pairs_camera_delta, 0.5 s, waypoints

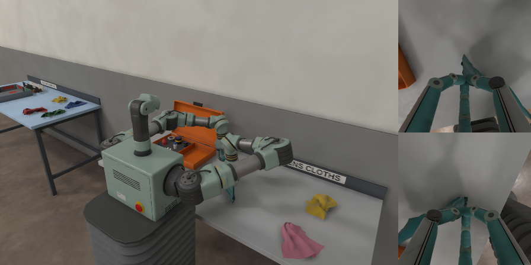R 179 260 1351, 13 90 42, -78 36 -51, 0, tips 0 -9 144, 4 1 142, -5 6 144. L 148 158 1564, 13 87 47, 94 5 -34, 0, tips 0 11 144, 5 -4 142, -5 -3 142. Base. Camera 966, 1 -90 -43

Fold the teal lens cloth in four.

R: position x=-25 y=+13 z=+26 rotation rx=+0.1 ry=+0.6 rz=-1.3 thumb thumb_x=+0 thumb_y=+12 thumb_z=-7 index index_x=-12 index_y=-6 index_z=-8 middle middle_x=+12 middle_y=-10 middle_z=-9 | L: position x=-26 y=+12 z=+29 rotation rx=+0.1 ry=+0.7 rz=-1.2 thumb thumb_x=+0 thumb_y=-11 thumb_z=-5 index index_x=-12 index_y=+8 index_z=-8 middle middle_x=+11 middle_y=+7 middle_z=-7 | base forward=+0 left=+0 turn_left=+0.0
